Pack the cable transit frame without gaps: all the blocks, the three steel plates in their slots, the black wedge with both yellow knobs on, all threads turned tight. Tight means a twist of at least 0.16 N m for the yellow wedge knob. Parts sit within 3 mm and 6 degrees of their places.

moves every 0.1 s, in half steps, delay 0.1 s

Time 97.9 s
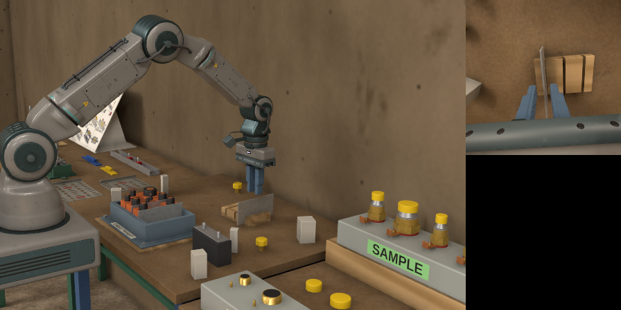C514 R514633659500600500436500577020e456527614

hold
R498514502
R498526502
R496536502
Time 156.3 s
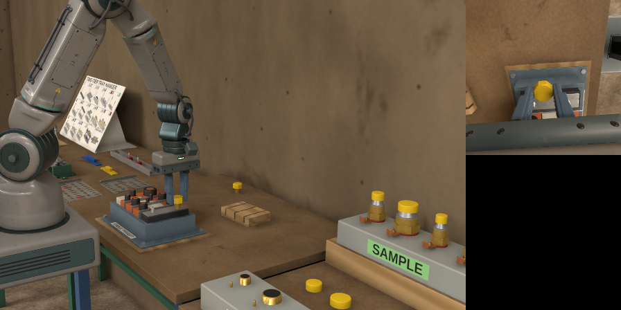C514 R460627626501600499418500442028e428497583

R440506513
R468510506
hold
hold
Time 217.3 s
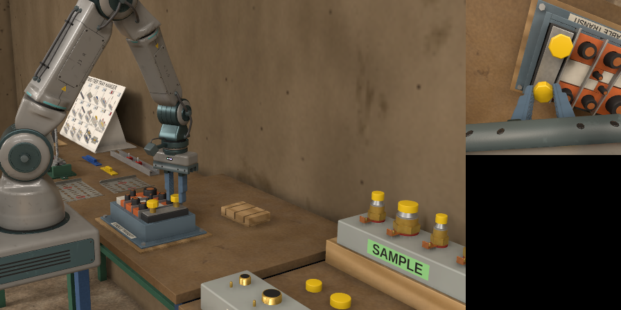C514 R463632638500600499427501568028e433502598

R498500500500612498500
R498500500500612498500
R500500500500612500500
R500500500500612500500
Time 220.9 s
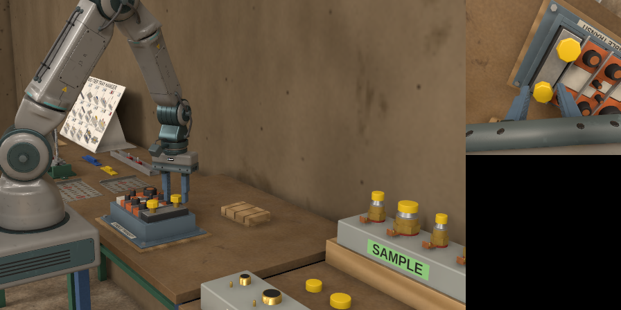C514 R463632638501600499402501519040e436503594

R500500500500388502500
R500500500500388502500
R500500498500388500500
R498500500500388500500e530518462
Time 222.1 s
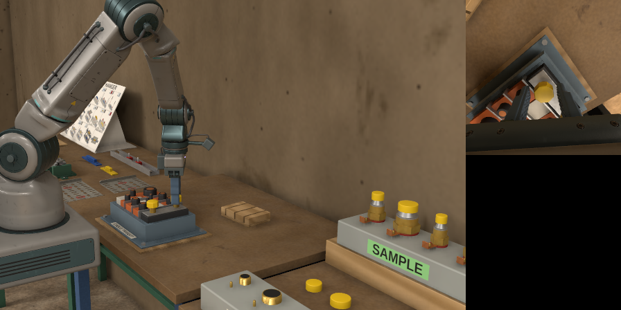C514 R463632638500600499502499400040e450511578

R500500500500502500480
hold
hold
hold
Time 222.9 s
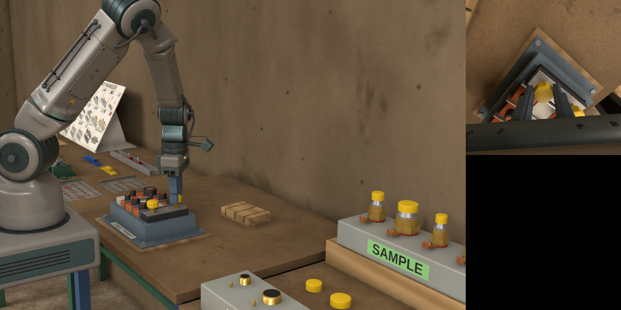C514 R463632638500600500465500406028e446508582

R500500500500612500500
R500500500500612500500
R500500500500612498500e474486530
R500500500500612498500
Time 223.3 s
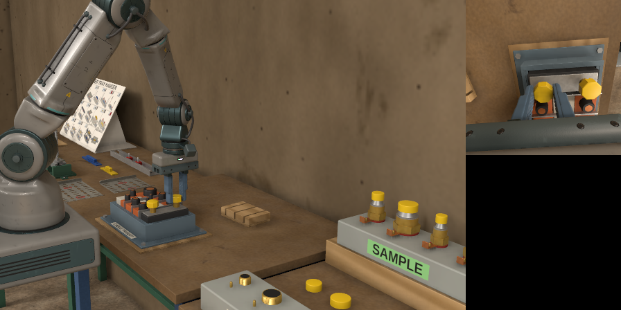C514 R463632638500600499409500459028e440505589

R500500500500614498500
R500500500500614498500
R500500500500612498500
R500500500500612498500
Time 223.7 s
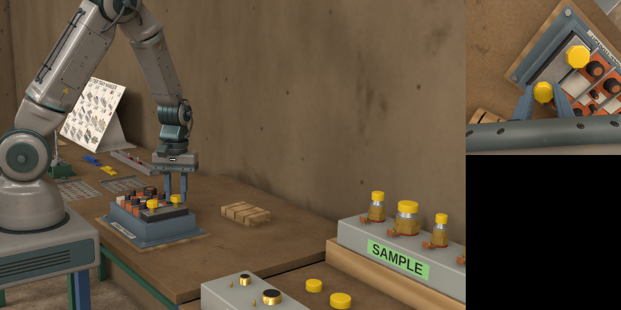C514 R463632638500600499407500536028e435503595

R500500498500612498500
R500500498500612498500
R500500500500612498500
R500500500500612498500
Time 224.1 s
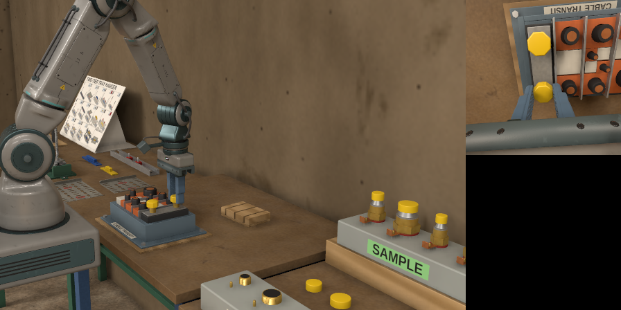C514 R463633638500600499459501591028e431501601

R500500500500612498500
R500500500500612500500
R500500500500612500500e486500520
R500500500500612500500
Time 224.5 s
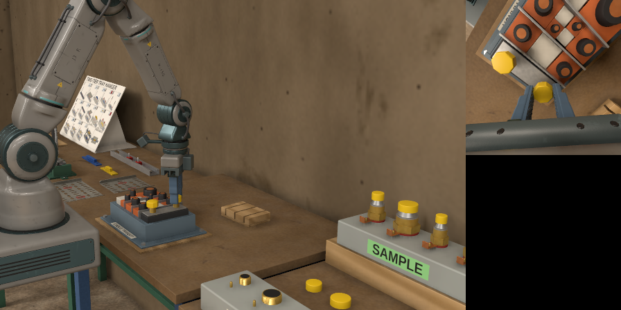C514 R463633638500600499536501593028e427501606

R500500500500612500500
R500500500500612498500
R500500500500612498500
R500500500500612500500
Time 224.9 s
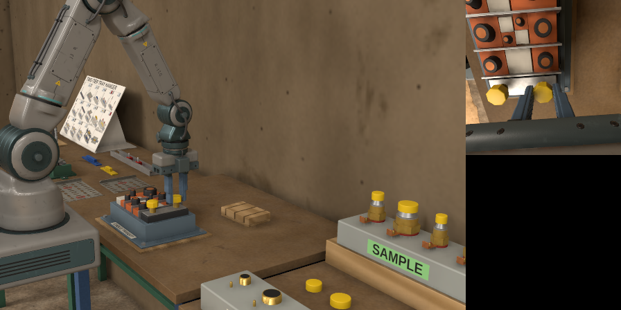C514 R463633638500600499591501541028e423501611

R500500500500612500500
R500500500500612498500
R500500500500588498500
R500500500500548500500
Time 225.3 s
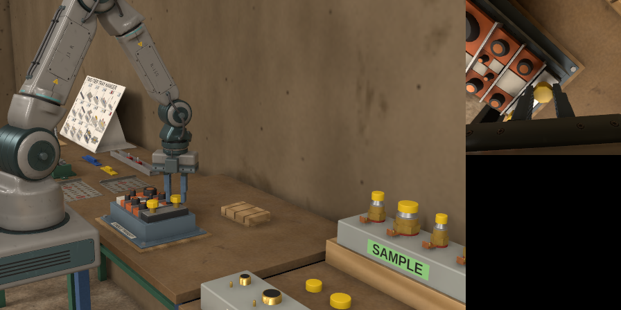C514 R463633638499600499595500469028e419501616

hold
hold
R500500500500498498512
hold
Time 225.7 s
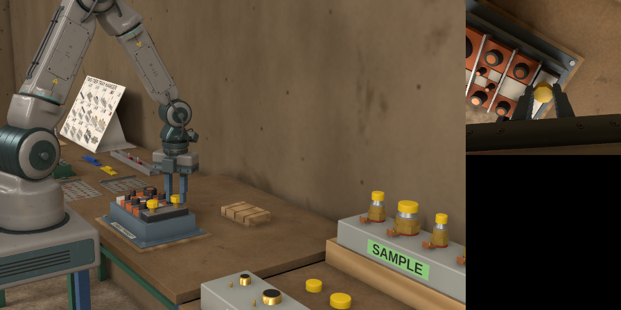C514 R463633638500600499593500463036e419501616

R500500500500500500500
hold
R500500500500492500500
R500500500500456500500e512498486
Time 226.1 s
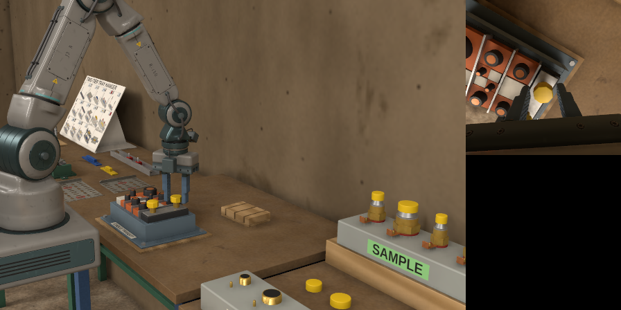C514 R463633638500600499594500465040e419501616

R500500500498416500500
R502500498498394500500
R500500500500388502500
R498500500500388502500
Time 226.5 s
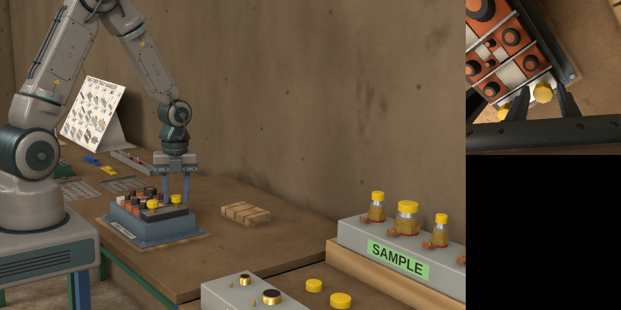C514 R463633638500600499596501530040e423501612

R500500500500388502500
R500500500500388500500
R500500500500388500500
R500500500500388502500
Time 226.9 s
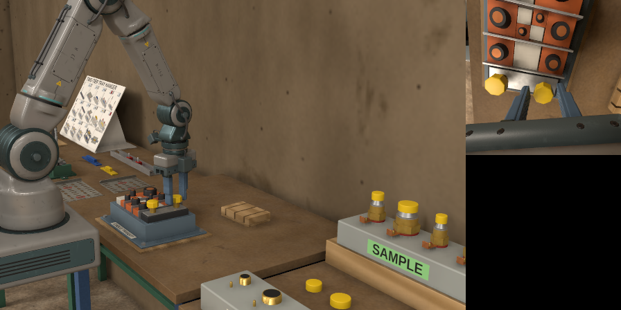C514 R463633638500600499547501588040e426501607

R500500500498388502500e524502472
R502500500498388500500
R500500500500388500500
R500500500500388502500
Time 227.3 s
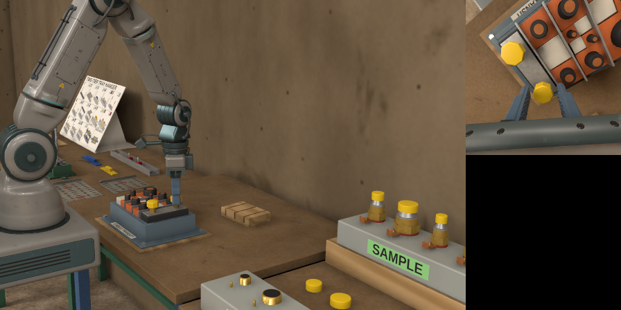C514 R463633638501600499470502595040e430501602

R500500500500388502500
R500500500500388502500
R498500500500388500500
R500500500500388500500
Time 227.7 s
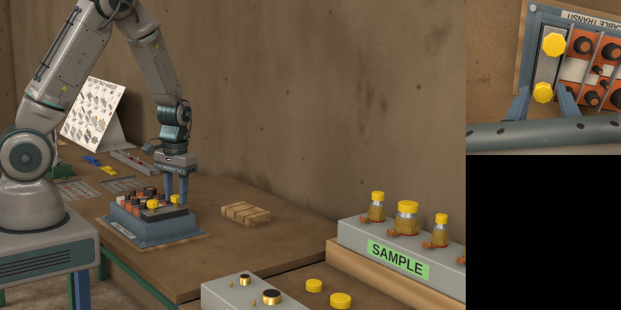C514 R463633638501600499411501547040e435502596

R500500500500388500500
R500500500498388500500
R500500498498388500500e528514464
R500500500500388502500
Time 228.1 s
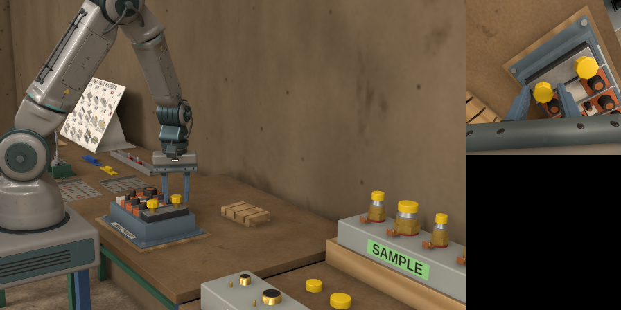C514 R463633638501600499405501470040e439504591

R500500498500388502500
R500500500500388500500
R498500502500388500500
R500500500500388502500
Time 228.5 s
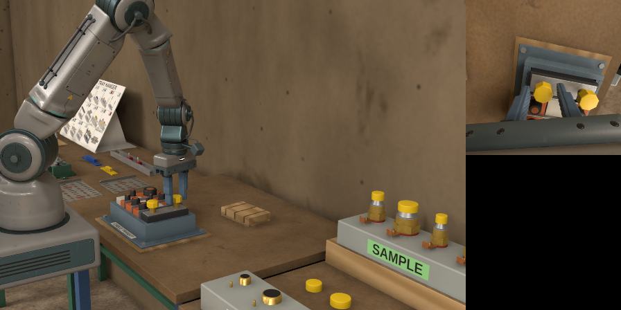C514 R463633638501600499454500411040e445508583

R502500500500388502500
R500500500500388500500
R498500500500396500500
R498500500500432500500
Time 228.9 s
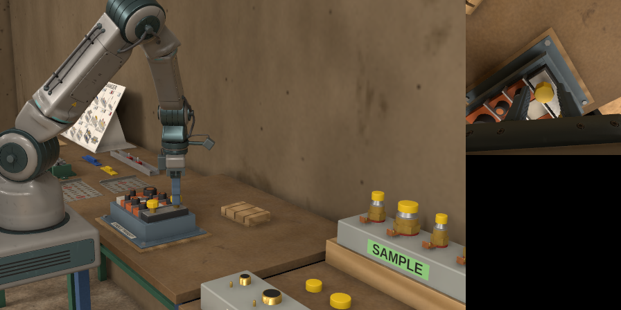C514 R463633638500600499528499404040e452513576

R500500500500472500500
R500500500
hold
R500500498500502500480
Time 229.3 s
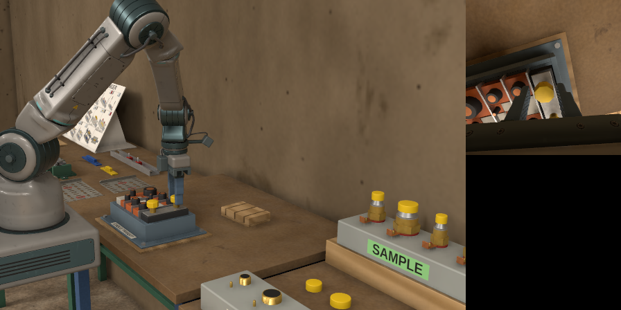C514 R463633638500600499540499408040e453514575

R500500500
R500500500500500500500
hold
R500500500
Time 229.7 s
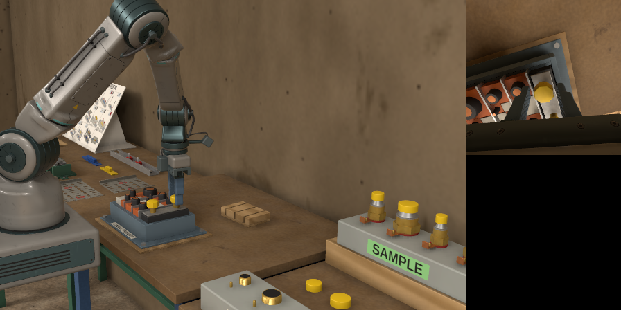C514 R463633638500600499540499408028e453514575

hold
R500500500500508500500
R500500500500544500500
R500500500500586500500e480480524
